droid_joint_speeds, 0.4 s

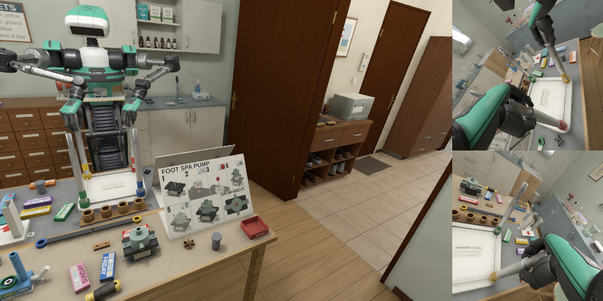R joints 95 38 -107 110 54 -88 112, 486 -136 319, 1 1 -100, 82 -58 0, 20, tips 14 27 124, 23 62 125, 6 63 125, -10 43 56, -22 41 51. L joints 98 50 -110 102 91 -38 0, 497 107 321, 0 0 -100, -63 78 0, 20, tips 15 -29 124, 24 -63 125, 5 -63 125, -10 -42 56, -22 -41 51. Torso joints 416. Base. Camera 1743 -40 772, -77 47 -44, 48 87 8

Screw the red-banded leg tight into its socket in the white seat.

[-0.11, -0.42, 0.12, -0.58, 0.48, -0.63, 0.99, 0.95, 0.000, 0.000, 0.000, 0.000, 0.000, 0.000, 0.000, 0.000, 0.000, 0.000, 0.000, 0.000, 0.000, 0.000, 0.000, -0.33, -0.32, 0.43, -0.78, 1.17, -0.88, -2.39, 0.95, 0.000, 0.000, 0.000, 0.000, 0.000, 0.000, 0.000, 0.000, 0.000, 0.000, 0.000, 0.000, 0.000, 0.000, 0.000, -0.001, 0.000, 0.000, 0.000]
